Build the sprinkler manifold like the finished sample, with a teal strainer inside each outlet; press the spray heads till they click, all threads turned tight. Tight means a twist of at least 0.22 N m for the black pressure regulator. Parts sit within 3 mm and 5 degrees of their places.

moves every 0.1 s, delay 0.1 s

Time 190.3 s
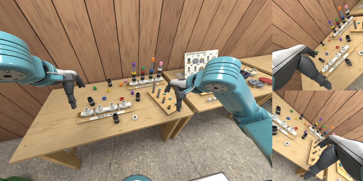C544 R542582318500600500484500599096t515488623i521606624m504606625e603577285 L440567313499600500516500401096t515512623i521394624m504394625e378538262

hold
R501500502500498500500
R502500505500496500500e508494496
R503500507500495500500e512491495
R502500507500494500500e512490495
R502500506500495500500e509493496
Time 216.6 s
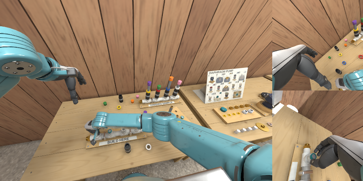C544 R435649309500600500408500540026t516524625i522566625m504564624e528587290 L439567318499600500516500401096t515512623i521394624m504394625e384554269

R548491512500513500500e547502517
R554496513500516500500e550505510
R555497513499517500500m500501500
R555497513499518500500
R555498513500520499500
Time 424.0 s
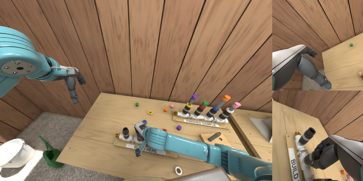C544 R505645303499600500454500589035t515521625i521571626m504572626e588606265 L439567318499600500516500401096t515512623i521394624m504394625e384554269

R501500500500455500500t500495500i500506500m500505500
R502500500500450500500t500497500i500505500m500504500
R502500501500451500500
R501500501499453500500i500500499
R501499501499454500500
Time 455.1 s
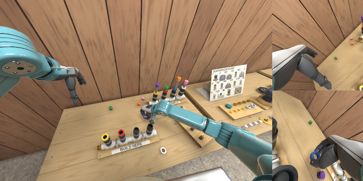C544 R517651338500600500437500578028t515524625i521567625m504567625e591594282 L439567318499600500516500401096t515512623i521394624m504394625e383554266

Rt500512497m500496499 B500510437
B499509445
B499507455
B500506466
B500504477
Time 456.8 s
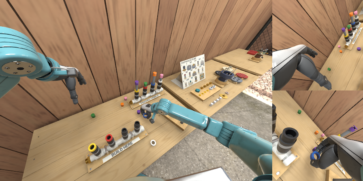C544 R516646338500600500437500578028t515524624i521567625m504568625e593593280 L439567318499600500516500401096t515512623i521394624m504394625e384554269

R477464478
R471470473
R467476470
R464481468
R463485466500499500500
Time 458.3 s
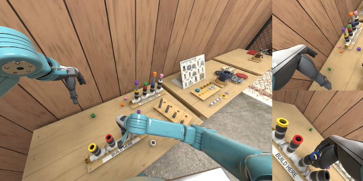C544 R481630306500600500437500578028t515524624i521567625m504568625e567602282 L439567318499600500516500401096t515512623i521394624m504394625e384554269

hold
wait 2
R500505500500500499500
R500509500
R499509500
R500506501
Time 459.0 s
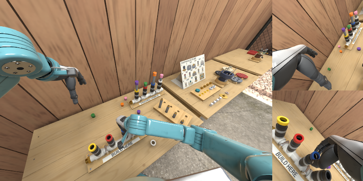C544 R481633306501600500437500578028t515524624i521567625m504568625e567603282 L439567318499600500516500401096t515512623i521394624m504394625e384554269

R500503500
hold
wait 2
R500500500500501500500t501506499i500496499m500498499
R500500500500502500500t499500500i500499500m500499500
R500500500500502500500t500499500i500501500m500501500
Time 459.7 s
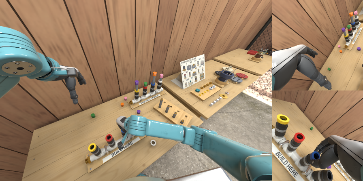C544 R481634306501600500437500578029t515524624i521568625m504568625e567603281 L439567318499600500516500401096t515512623i521394624m504394625e384554269

R500499500500502500500t500499500i500502500m500502500
R500494500t500499500i500503500m500503500
R501488500t500498500i500503500m500503500
R507484500t500492500i500508500m500508500
R516484498500499500500t501489500i500511500m500511500
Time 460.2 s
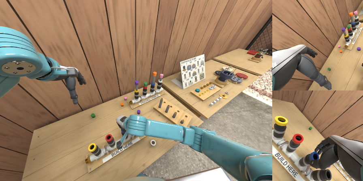C544 R481631306500600500439500579034t514521625i521571625m504571626e567603282 L439567318499600500516500401096t515512623i521394624m504394625e384554269

R531491496500498500500t501492500e531493500
R543500495500497500500i500505500
R549506495499496500500
R551509494499495500500
R550513494500495500500
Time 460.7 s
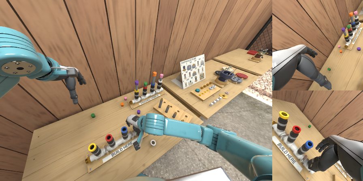C544 R498628304500600500436500577055t515512625i521582626m504582626e585599279 L439567318499600500516500401096t515512623i521394624m504394625e384554269

R548519494500495500500
R542528495500494500500
R536536496500494499500
R528543497500495499500
R520547498500496500500e510495488
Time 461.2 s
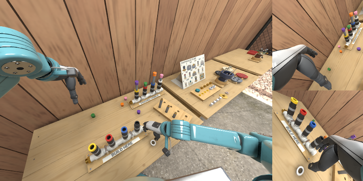C544 R522640301500600500428500570055t515512625i521582626m504582626e611588266 L439567318499600500516500401096t515512623i521394624m504394625e384554269

R512546499500496500500
R506542499500497500500
R502531499
R501519500500499500500
R500508500
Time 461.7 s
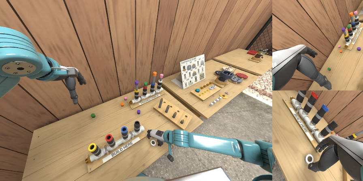C544 R529663300501600500424500565055t515512625i521582626m504582626e611589261 L439567318499600500516500401096t515512623i521394624m504394625e384554269

hold
R500500500
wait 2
R500504500t500506500i500495500m500495500
R500509500
R500515500t500506500i500495500m500495500
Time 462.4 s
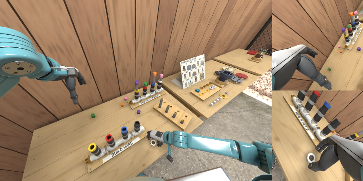C544 R529666300501600500424500565050t515514625i521579626m504580626e611590261 L439567318499600500516500401096t515512623i521394624m504394625e384554269

R500518501t500504500i500495500m500494500
R499515501t500504500i500495500m500494500
R500510500t500504500i500494500m500494500
Rt500504500i500494500m500494500
R500501500t500505500i500494500m500494500
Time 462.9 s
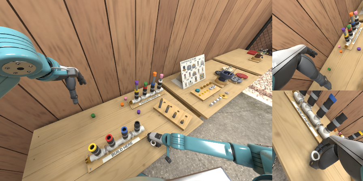C544 R529673300500600500424500565035t515521625i521571626m504571626e608594260 L439567318499600500516500401096t515512623i521394624m504394625e384554269

Rt500505500i500494500m500494500
Rt500502499i500498499m500499499
Rt500506499i500496499m500499499
Rt501511497i500494498m500498498
Rt501514497i500492498m500496499
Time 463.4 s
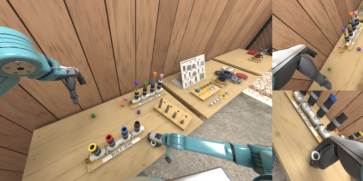C544 R529673300501600500424500565030t515522625i521568625m504567625e608594260 L439567318499600500516500401096t515512623i521394624m504394625e384554269

hold
Rt500510498i499493498
Rt500508499i499494499
R500499500
R500494500500501501500t501509498
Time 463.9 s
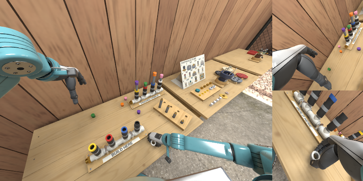C544 R529673300501600500424500565030t515523624i521568625m504567625e608594260 L439567318499600500516500401096t515512623i521394624m504394625e384554269

R500486500m501497499
R499473500500504500500
R499461501500507500500
R497452502500510500500
R495448503500512500500t501511498e504492507
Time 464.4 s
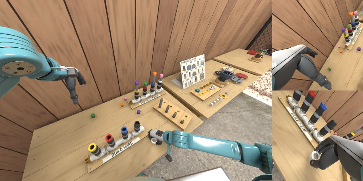C544 R528660300500600500429500570029t515523624i521568626m504567625e611591260 L439567318499600500516500401096t515512623i521394624m504394625e384554269

R491448505500513500500t501512498i500493498m500496499
R488449508500514500500t501513498i500492498
R481453512499514500500
R473460517500514500500
R464472522500514499500t501511497i499493498
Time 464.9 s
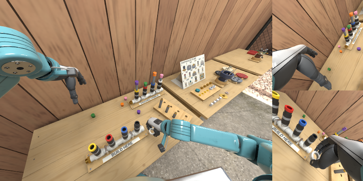C544 R521633305499600500449500586029t515523625i522567626m504567626e607591266 L439567318499600500516500401096t515512623i521394624m504394625e384554269

R459484525500513499500t501509498i499494499m500497499
R460494523500510500500
R466501519500507500500
R479508512500504500500t501510498i500493498m500496499
R491511506501502500500t501511498i500492498
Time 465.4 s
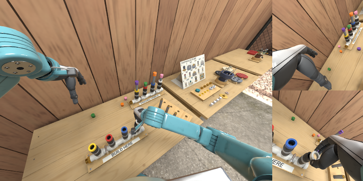C544 R502627316500600499466500594029t516523624i521568626m504567626e581601278 L439567318499600500516500401096t515512623i521394624m504394625e384554269

R498508502t501512498e500500500
Rt501509498i499494498
hold
hold
Rm500497499
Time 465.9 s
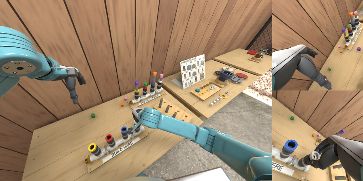C544 R501630317500600500467500594029t516523624i521567625m504567626e578602279 L439567318499600500516500401096t515512623i521394624m504394625e384554269

hold
hold
R500506500
R500511500
R500510500
R500506500
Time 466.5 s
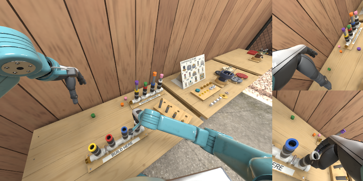C544 R501633317500600500467500594029t516523624i521568625m503567626e579602278 L439567318499600500516500401096t515512623i521394624m504394625e384554269

R500503501
hold
R500500500
Rt499509499m501497499
hold
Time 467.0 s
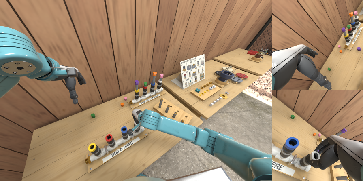C544 R501634318500600500467500594029t516523624i521567625m504567626e579603277 L439567318499600500516500401096t515512623i521394624m504394625e384554269

hold
R500500500499501499500t500505499i500497499m500499499
R500500500499502500500t501500500i500501500m499500500
R500500500500503500500t501499500m500501500
Rt501499500i500502500m500502500
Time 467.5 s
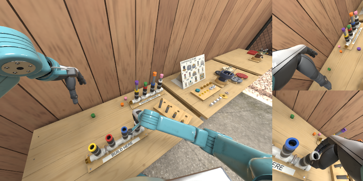C544 R501634317500600499469500595031t515521625i521568625m504567626e578603277 L439567318499600500516500401096t515512623i521394624m504394625e384554269

R500494500500501500500t500498500i500502500m500502500
R501488501500501500500t500497500i500503500m500503500
R507484503500503500500t500494500i500507500m500509500
R516485506500505500500t500497500m500508500
R530492512500509500500
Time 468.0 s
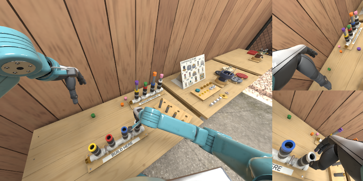C544 R503629318500600500473500596042t516517625i521574625m504574626e578602278 L439567318499600500516500401096t515512623i521394624m504394625e384554269

R542502517500513500500e528492494
R548508519500516500500
R549510520500518500500
R549511519500520499500
R549511520500522499500
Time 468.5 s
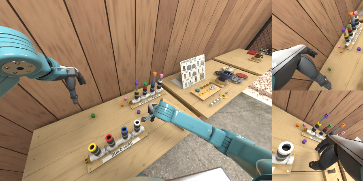C544 R526631327499600500500500600046t516516625i521577625m504578626e591599274 L439567318499600500516500401096t515512623i521394624m504394625e384554269

R550511520500522500500
R550511520500522500500e516493493
R549511519500522499500e514492495
R549510520500521499500
R549511520500520499500
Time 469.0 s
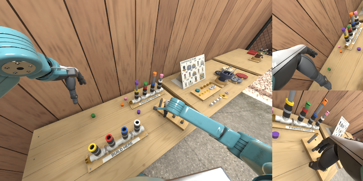C544 R553637337500600499540501592046t516516625i521577625m504578626e600596269 L439567318499600500516500401096t515512623i521394624m504394625e384554269

R548511519501518500500
R544512518501515500500
R539514515500512499500
R525515509500508499500
R511513504
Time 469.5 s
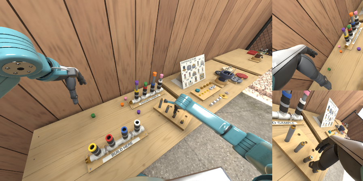C544 R576644346500600499564501577046t516516625i521577625m504578626e603594268 L439567318499600500516500401096t515512623i521394624m504394625e384554269

R502508502
hold
R500500500
hold
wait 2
R500504500t500508499i500495500m500494499
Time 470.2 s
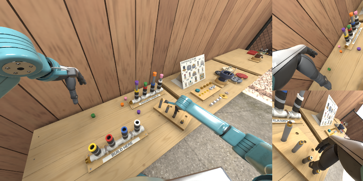C544 R577647347500600500565500576046t516516625i521577625m504578626e603595267 L439567318499600500516500401096t515512623i521394624m504394625e384554269

R500509500
R499516501t500506500m500495500e497503500
R499521501t500503500i500496500m500496500e496504500
R499522501t499503500i500496500m500496500
R499520500t499503500i500496500m500495500
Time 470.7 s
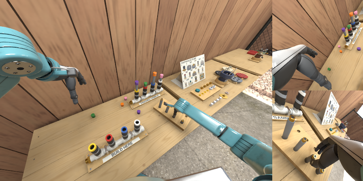C544 R577654347500600500565500576031t516524624i521570625m504570625e602596267 L439567318499600500516500401096t515512623i521394624m504394625e384554269

R500516500501501500500t500503500i500496500m500496500
R500511499t500504500i500496500m500495500
Rt500504500i500496500m500495500
R500501500t500504500i500496500m500495500
Rt500504500i500496500m500495500
